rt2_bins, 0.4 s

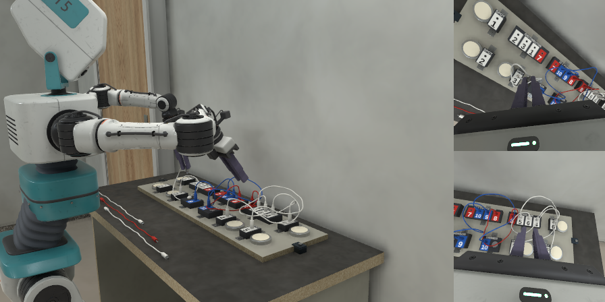R 554 -234 180, 58 -1 -82, 0 -100 2, 18. L 543 121 152, 22 -7 -97, 66 -72 20, 10. Base. Camera -234 -1322 554, 55 81 -21, 82 -56 -3

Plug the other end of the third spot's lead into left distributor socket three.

0 128 128 128 128 128 128 218 169 151 128 171 102 98 255 128 128 128
